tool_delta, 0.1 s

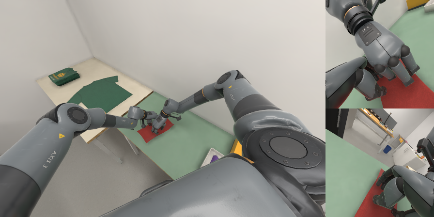R -25 703 371, -1 100 2, -80 0 -59, 26, tips 17 26 124, 25 68 124, 6 68 124, -13 40 67. L -71 703 431, 0 100 -1, -81 0 -59, 25, tips 17 -26 123, 25 -67 125, 6 -68 124, -13 -41 66. Base. Camera 739, 0 78 63, 100 0 0

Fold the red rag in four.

R503499513500500500500t500500499i500500500m500500500r500501499 L503499513500500501500t500500500i500501500m500500500r500500500
